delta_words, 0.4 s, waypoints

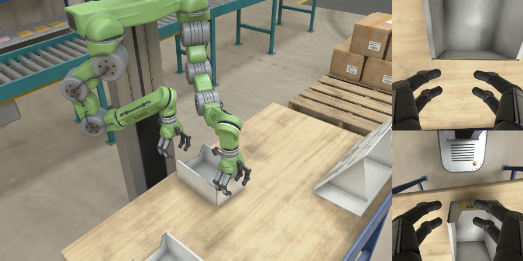R -130 917 1158, 8 99 -9, 76 -1 65, 56, tips 19 -35 136, 18 37 138, -18 37 137, -18 -38 138. L 89 915 941, 6 100 -7, 76 0 65, 57, tips 18 36 136, 18 -38 138, -18 -37 138, -18 37 138. Base. Camera 1839, -3 57 82, 100 5 0

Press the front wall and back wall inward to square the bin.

R left 31 up 27 near 86 tipaway 0 open 16t500490510i500506508m500506508r500495507 L right 45 up 26 away 77 tipnear 1 tipright 1 open 14t500508510i500494507m500494507r500506507 B500500500
